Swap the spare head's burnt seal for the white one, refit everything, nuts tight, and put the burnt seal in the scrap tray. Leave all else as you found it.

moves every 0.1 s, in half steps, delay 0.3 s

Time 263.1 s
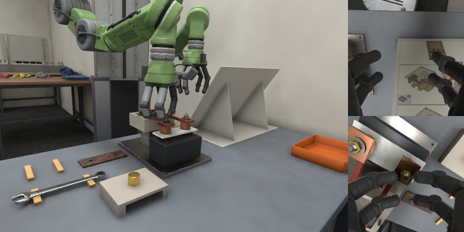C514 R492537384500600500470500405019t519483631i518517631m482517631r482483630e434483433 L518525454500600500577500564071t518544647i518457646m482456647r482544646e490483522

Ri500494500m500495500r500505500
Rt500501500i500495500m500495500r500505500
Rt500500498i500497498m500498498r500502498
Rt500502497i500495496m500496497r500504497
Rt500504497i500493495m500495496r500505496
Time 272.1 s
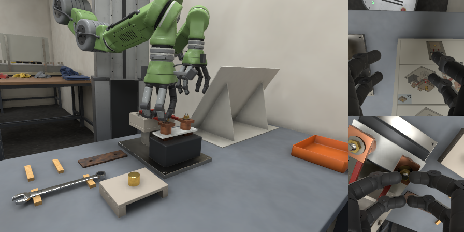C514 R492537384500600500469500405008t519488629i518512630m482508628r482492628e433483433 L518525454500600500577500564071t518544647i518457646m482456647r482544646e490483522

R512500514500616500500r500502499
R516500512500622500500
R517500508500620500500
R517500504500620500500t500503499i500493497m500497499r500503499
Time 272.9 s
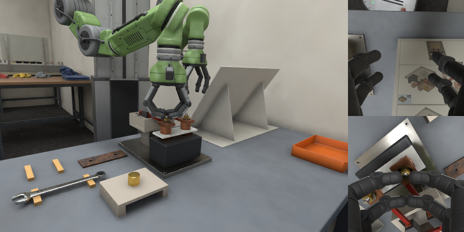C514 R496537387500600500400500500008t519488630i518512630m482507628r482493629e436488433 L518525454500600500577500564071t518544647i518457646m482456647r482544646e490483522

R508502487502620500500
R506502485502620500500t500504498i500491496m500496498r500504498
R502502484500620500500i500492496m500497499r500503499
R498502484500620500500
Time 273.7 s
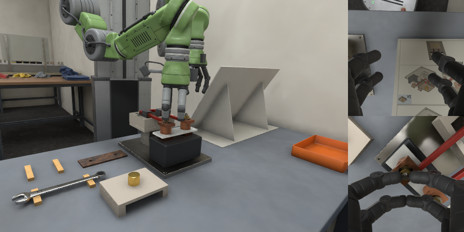C514 R501537382499600500514500599007t519488630i518512631m482506629r482494629e442491428 L518525454500600500577500564071t518544647i518457646m482456647r482544646e490483523

R481502493500620500500m500498498
R479502497500620500500
R480502501500622500500i500492496m500497498
R480502505500620500500t500505498i500491496m500496498r500504498
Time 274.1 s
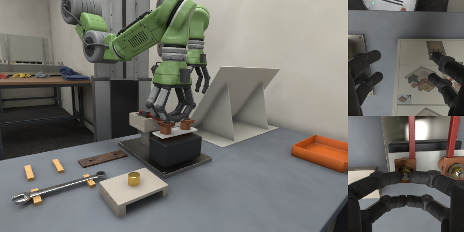C514 R499537378500600500584500554007t519488630i518512631m482506629r482494629e442492426 L518525454500600500577500564071t518544647i518457646m482456647r482544646e490483523

R481502509500620500500i500491495m500495498
R484502512498612500500
R489502510498572500500
R495502505500528500500m500496498
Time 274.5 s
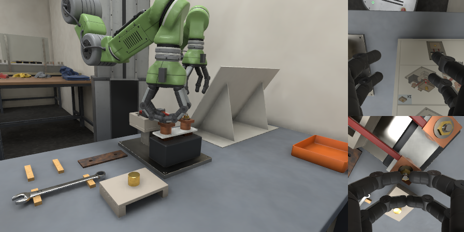C514 R495537378500600500596500471007t519488630i518512631m482507629r482494629e440494427 L518525454500600500577500564071t518544647i518457646m482456647r482544646e490483523

Ri500492496m500497498
R498502502500500500500t500504498r500503498
hold
hold
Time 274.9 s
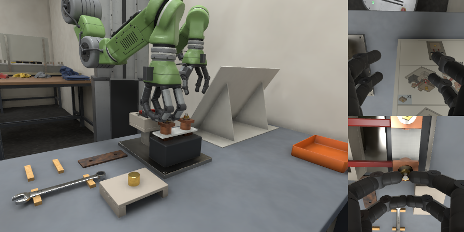C514 R493537379500600500567500426007t519488630i518512631m482506629r482494629e438496428 L518525454500600500577500564071t518544647i518457646m482456647r482544646e490483523

Rt500503499i500494497m500498499r500502499
Rt500501500i500498499m500499500r500501500
Rt500499500i500501500m500501500r500499500
Rt500498500m500501500r500499500
Rt500497500i500502500m500502500r500498500
Rt500497500i500503500m500503500r500497500
Rt500495500i500507500m500508500r500493500
Rt500497500i500505500m500508501r500492501
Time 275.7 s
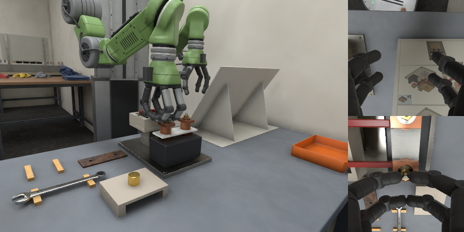C514 R493537379500600500567500426009t519487630i518512630m482507629r482493629e438496428 L518525454500600500577500564071t518544647i518457646m482456647r482544646e490483523

Ri500503500r500493501
Rm500504501
R500498500500494500500
R502500498500470500500
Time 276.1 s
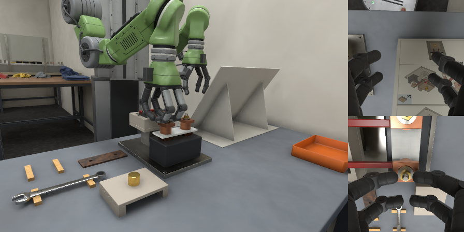C514 R493537379500600500567500426019t519482630i518517631m482513629r482487629e438496428 L518525454500600500577500564071t518544647i518457646m482456647r482544646e490483523

R506500497500442500500
R509498495500414500500
R513498494500394500500
R516498498500386500500
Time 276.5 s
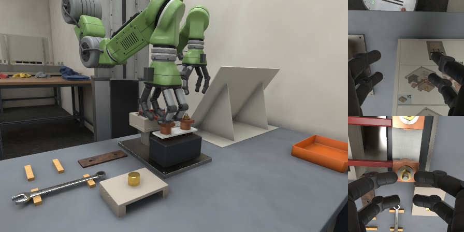C514 R493537379500600500573500432020t519482630i518518631m482517630r482483630e438496428 L518525454500600500577500564071t518544647i518457646m482456647r482544646e490483523

R516498502498384500500
R517498506498384500500
R516498510500384500500
R512498512500386500500
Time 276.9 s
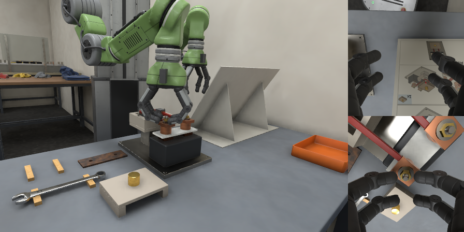C514 R496537378500600500600500495020t519482630i518518631m482517630r482483630e440494426 L518525454500600500577500564071t518544647i518457646m482456647r482544646e490483523

R510500513500386500500
R506500515500384500500
R505498520500384500500
R500498518500384500500
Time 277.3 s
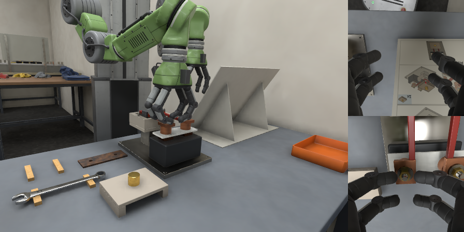C514 R500537379500600500571501570020t519482630i518518631m482517630r482483630e442492427 L518525454500600500577500564071t518544647i518457646m482456647r482544646e490483523

R497498519500384500500
R493500519500384500500
R490498517500384500500
R486500514500384500500
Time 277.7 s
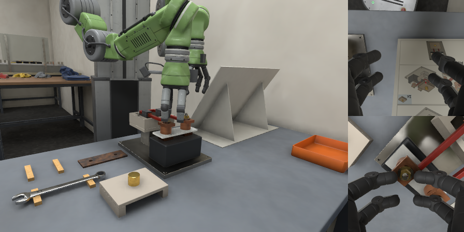C514 R501537382500600500496500600020t519482630i518518631m482517630r482483630e441491428 L518525454500600500577500564071t518544647i518457646m482456647r482544646e490483523

R484500512500384500500
R481500509500384500500
R483498506500384500500
R482498502500384500500
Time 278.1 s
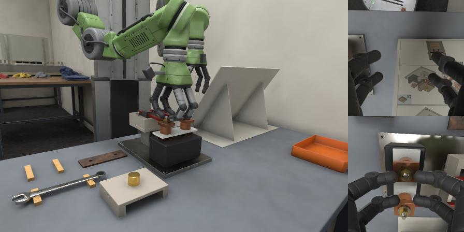C514 R499537386500600500424500565020t519482630i518518631m482517630r482483630e439490431 L518525454500600500577500564071t518544647i518457646m482456647r482544646e490483523

R482500499500384500500
R481500495500384500500
R483498492500384500500
R486498488498386500500
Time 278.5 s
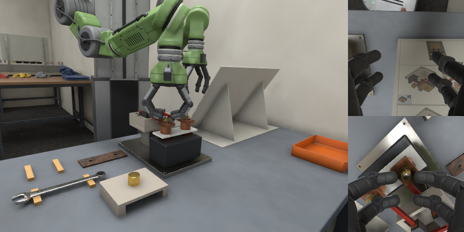C514 R496537387500600500401500487020t519482630i518518631m482517630r482483630e436488433 L518525454500600500577500564071t518544647i518457646m482456647r482544646e490483523

R490498487500392500500
R495500491500430500500
R495500497500472500500
hold
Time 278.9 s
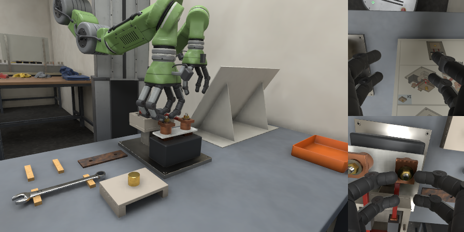C514 R493537385500600500442500419020t519482630i518518631m482517630r482483630e434485433 L518525454500600500577500564071t518544647i518457646m482456647r482544646e490483523

hold
Rt500504500i500497500m500498500r500502500
Rt500506500i500495500m500496500r500505500
Ri500495500m500496500
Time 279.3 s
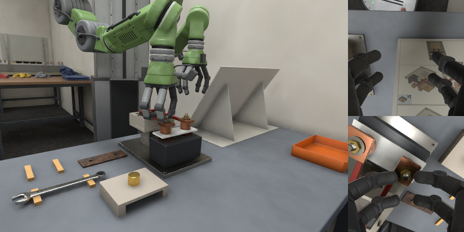C514 R492537384500600500470500405020t519482630i518518631m482517630r482483630e433484433 L518525454500600500577500564071t518544647i518457646m482456647r482544646e490483523

Rt500504500i500495500m500495500r500505500
Rt500498500i500495500m500495500r500504500
Rt500500499i500497498m500498499r500502499
R498500502500502500500t500502498i500495497m500497498r500503498
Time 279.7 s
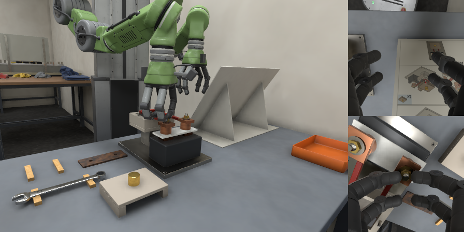C514 R492537384500600500470500405010t519487631i518514631m482514630r482487630e433484433 L518525454500600500577500564071t518544647i518457646m482456647r482544646e490483523

R501498504500510500500t500504499i500494497m500497498r500504498
R501498506500524500500i500495498
R504500512500560500500t500503499
R508500515500596500500
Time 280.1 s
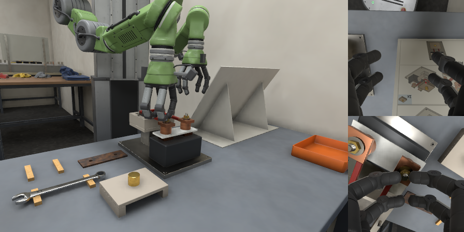C514 R492537384500600500469500405008t519487630i518512630m482510629r482491629e433484433 L518525454500600500577500564071t518544647i518457646m482456647r482544646e490483523

R512500514500614500500
R516500512500618500500i500494497
R517500508500620500500
R517500504500620500500i500493496m500498499r500502499
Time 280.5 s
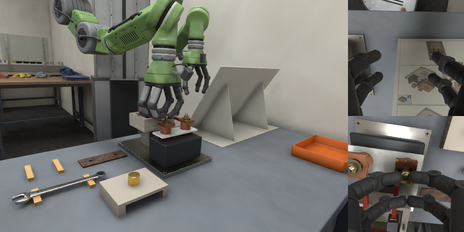C514 R493537386500600500427500432008t519488630i518512631m482508628r482493628e434485433 L518525454500600500577500564071t518544647i518457646m482456647r482544646e490483523

R518500500500618500500
R518500498500618500500t500505498i500490495m500495498r500504498
R515500494500618498500t500506498i500489495m500495498r500505498
R513500490500620498500t500506497m500494497r500505497
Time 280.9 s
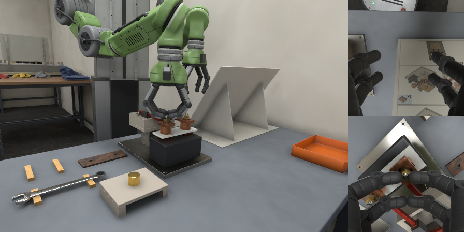C514 R497537387500600499400500510008t519488630i518512630m482508628r482494628e436488433 L518525454500600500577500564071t518544647i518457646m482456647r482544646e490483523

R510502486500620500500t500507496i500488493r500506497
R506502485500620500500t500508496i500487493m500493497
R504502483500618498500m500494497
R500502484500618498500t500507496i500488494m500495497
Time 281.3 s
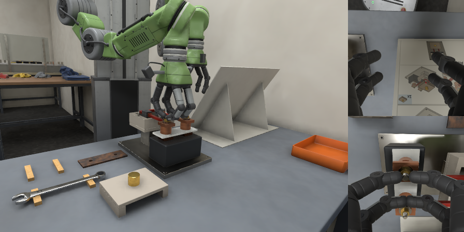C514 R500537385500600499442500581007t519488630i518512631m482507628r482494628e439490431 L518525454500600500577500564071t518544647i518457646m482456647r482544646e490483523

R496502484500620498500t500506497i500489495r500505498
R492502485500620500500i500490495m500497498r500504498
R488502486500618500500t500506497i500491495r500503498
R484502490500618500500t500505497
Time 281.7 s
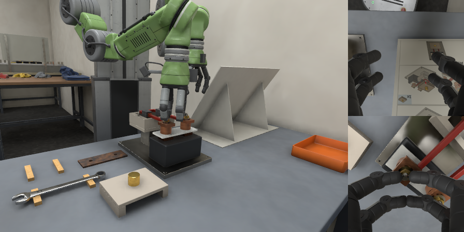C514 R501537381500600499522501597007t519488630i518511631m482506628r482494628e441491428 L518525454500600500577500564071t518544647i518457646m482456647r482544646e490483523

R483502492500620498500i500492496m500498499r500502499
R481502497500620498500
R480502501500620500500m500497498r500503498
R480502503500612500500t500507497i500491495m500496498r500504498
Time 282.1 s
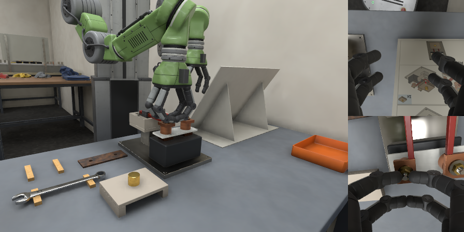C514 R499537378499600500588501548007t519488630i518511631m482507628r482494628e442492426 L518525454500600500577500564071t518544647i518457646m482456647r482544646e490483523

R486502504500572500500i500490495
hold
hold
R498502502500500500500
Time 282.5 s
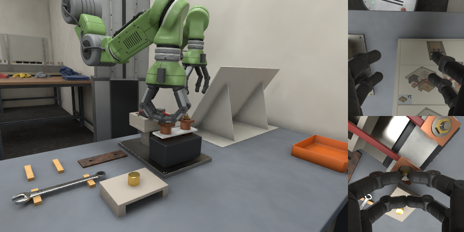C514 R495537378500600500595500470007t519488630i518511631m482507628r482494628e440494427 L518525454500600500577500564071t518544647i518457646m482456647r482544646e490483523

hold
Rt500506497i500491495m500497498r500503498
Rt500504498i500493497m500498499r500502499
Rt500501500i500498499m500499500r500501500
Rt500499500i500501500m500501500r500499500
Rt500498500m500501500r500499500
Rt500497500i500503500m500502500r500498500
Rt500497500i500503500m500503500r500497500
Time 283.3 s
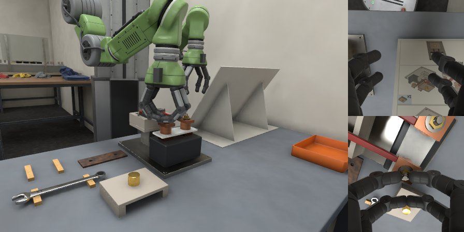C514 R495537378500600500594500465007t519488630i518511631m482507628r482494628e439495427 L518525454500600500577500564071t518544647i518457646m482456647r482544646e490483523

Rt500495500i500506500m500507500r500492500
Rm500508501r500491501
Rm500507501r500492501
Rm500505502r500495502
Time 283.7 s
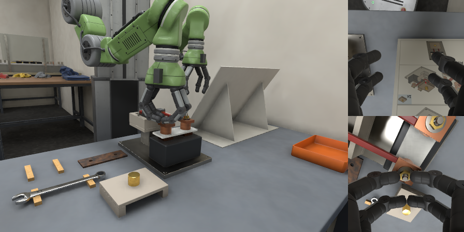C514 R495538378500600500594500465012t519485630i518514631m482509629r482492629e439495427 L518525454500600500577500564071t518544647i518457646m482456647r482544646e490483523

hold
hold
R498496502r500499500
R498484502
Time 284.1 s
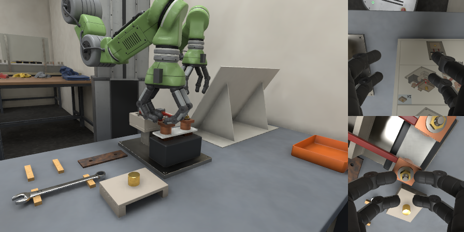C514 R495537378500600500594500465021t519481630i518518631m482517630r482483630e439495427 L518525454500600500577500564071t518544647i518457646m482456647r482544646e490483523

R498472502
R498468500
R498472500
R500482502
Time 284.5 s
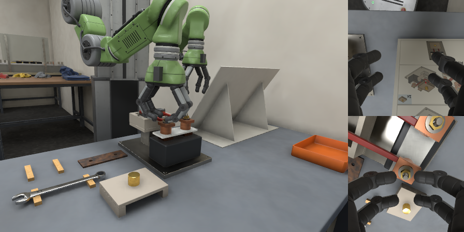C514 R495536378500600500594500465021t519481630i518518631m482518631r482482630e439495427 L518525454500600500577500564071t518544647i518457646m482456647r482544646e490483523

R500492502
hold
hold
Rt500498502i500502502m500502502r500498502
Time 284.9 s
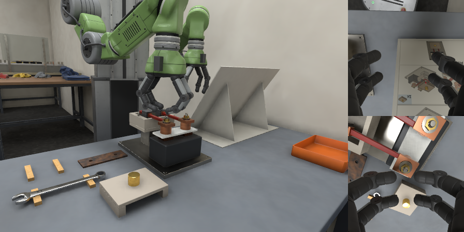C514 R495531378500600500594500465021t519481630i518518631m482518631r482482630e440493426 L518525454500600500577500564071t518544647i518457646m482456647r482544646e490483523

Rt500488510i500514511m500514511r500486511
Rt500469517i500534517m500534517r500466518
Rt500457514i500543514m500543514r500457514
Rt499462507i500538506m500538506r500462506
Rt499476500i500525499m500525499r500474499
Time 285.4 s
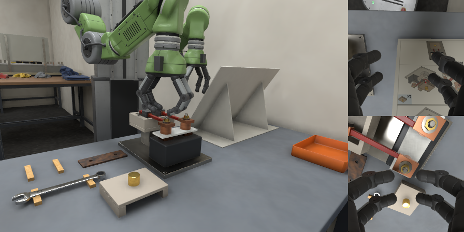C514 R495531378500600500594500465035t519474637i518526638m482526638r482474637e440493426 L518525454500600500577500564071t518544647i518457646m482456647r482544646e490483523

Rt500487498i500514498m500514498
hold
Rt500497499
hold
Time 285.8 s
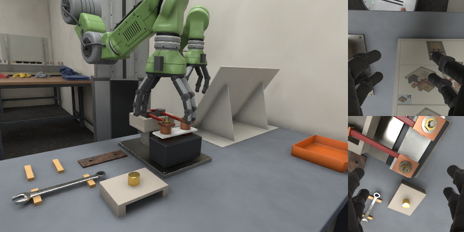C514 R495531378500600500594500465123t518430648i518570648m482570648r482430648e440493426 L518525454500600500577500564071t518544647i518457646m482456647r482544646e490483523

R492502497500502500500t500510500i500494500m500494500r500505500
R481506491500506500500t500513500i500488500m500488500r500511500
R470510484500508500500t500512500m500488500r500511500
R465512481500510500500t500508499i500490499m500489499r500510499
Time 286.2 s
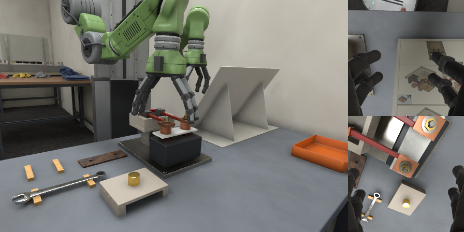C514 R495531378500600500594500465126t518426646i518574647m482574647r482426647e440493426 L518525454500600500577500564071t518544647i518457646m482456647r482544646e490483523

R459516477500514500500t500506500i500490500m500489500r500510500
R450520473498516500500t500505500i500489500m500489500r500511500
R445522467498518500500t500505500i500488500m500488500r500512500
R443524468500518500500t500506500i500489500m500488500r500511500
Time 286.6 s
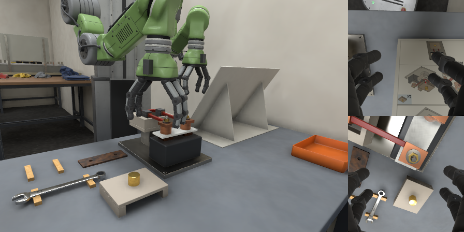C514 R489533374500600500591500459103t518441646i518560647m482559647r482440647e438494426 L518525454500600500577500564071t518544647i518457646m482456647r482544646e490483523

R443524466500518500500t500507500i500489500m500488500r500511500
R441524466498518500500t500508500i500488500m500488500r500511500
R441522466498518500500t500508500i500488500m500488500r500512500
R441524466500518500500t500508500i500488500m500488500r500512500
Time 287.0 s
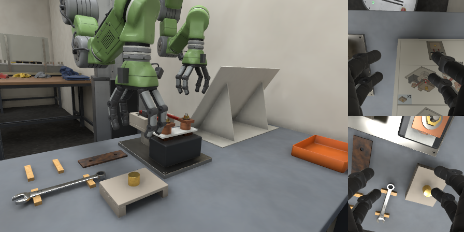C514 R478538368500600500585500448083t518448647i518547647m482545647r482453647e433496426 L518525454500600500577500564071t518544647i518457646m482456647r482544646e490483523

R443526468500518500500t500508500i500488500m500488500r500512500
R445526467498518500500t500511500i500488500m500489500r500512500
R445528469498518500500t500512500i500494500m500495500r500506500
R448528471498518500500t500512500i500494500m500496500r500506500
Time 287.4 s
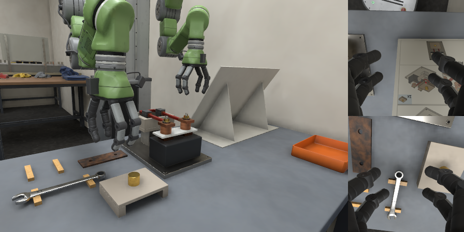C514 R466544360500600500578500437059t518458647i518533647m482531647r482467647e429498425 L518525454500600500577500564071t518544647i518457646m482456647r482544646e490483523

R454528474500516500500t500511500
R462524477500512500500t500503499i500491498m500491498r500509498
R469520482498510500500t500501500i500499500m500499500r500501500
R474518487498508502500t500503499i500497499m500497499r500503499
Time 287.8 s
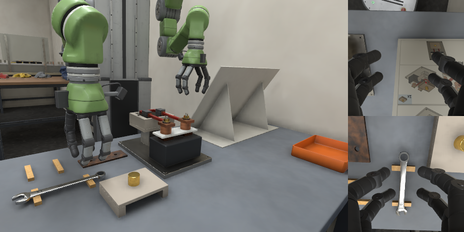C514 R455550353500600500569500428036t518472647i518524647m482524647r482476647e425498423 L518525454500600500577500564071t518544647i518457646m482456647r482544646e490483523

R481512493t500509498i500491497m500492497r500509497
Rt500503500i500502500m500502500r500498500
Ri500504501m500504501
hold
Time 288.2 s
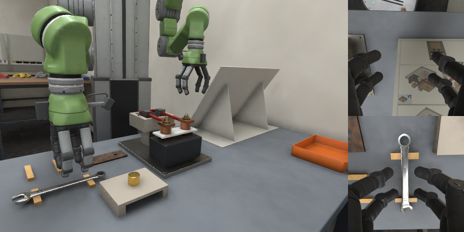C514 R449554349500600500564500423027t518476646i518520646m482519646r482480646e424498422 L518525454500600500577500564071t518544647i518457646m482456647r482544646e490483523

hold
hold
hold
hold
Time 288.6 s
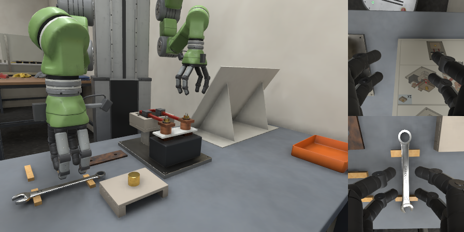C514 R449555349499600500564500423027t518478646i518521646m482522646r482479646e424498421 L518525454500600500577500564071t518544647i518457646m482456647r482544646e490483523

R500498502
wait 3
R501522504500502498500
R501544506
R499548504500502500500
R498536502
R500520502
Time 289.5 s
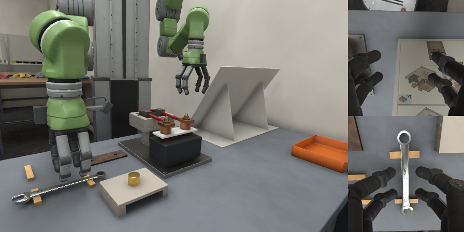C514 R449558349500600500563500423027t518478646i518522646m482522646r482478646e424499422 L518525454500600500577500564071t518544647i518457646m482456647r482544646e490483523

hold
hold
hold
R498498502t500504500i500496500m500496500r500504500
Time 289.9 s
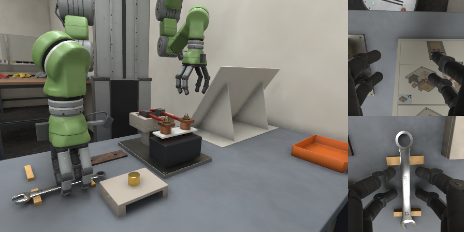C514 R449564349500600500563500422027t518478646i518521646m482522646r482478646e424499422 L518525454500600500577500564071t518544647i518457646m482456647r482544646e490483523

R498496502
Rt500504500i500496500m500496500r500504500
Rt500504500i500496500m500496500r500504500
Rt500504500i500496500m500496500r500504500
Rt500504500i500496500m500496500r500504500
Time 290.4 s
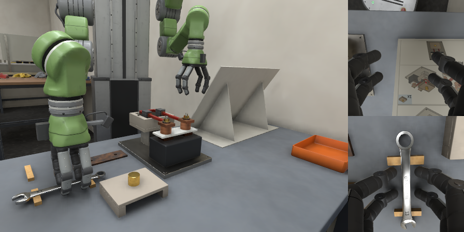C514 R449564350500600500563500422022t518481646i518519646m482519646r482481646e423499422 L518525454500600500577500564071t518544647i518457646m482456647r482544646e490483523

Rt500504500i500496500m500496500r500504500
Rt500504500i500496500m500496500r500504500
Rt500499500i500495500m500495500r500504500
Rt500502499i500496498m500496498r500504498
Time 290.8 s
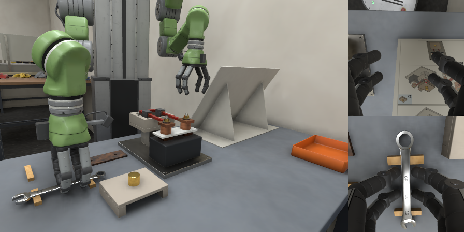C514 R449564350500600500563500422013t518486646i518515646m482515646r482485646e423499422 L518525454500600500577500564071t518544647i518457646m482456647r482544646e490483523

Rt500508497i500488495m500489495r500511495
Rt500514494i500483491m500483491r500518491
Ri500482491m500482491r500519491
Rt500513494
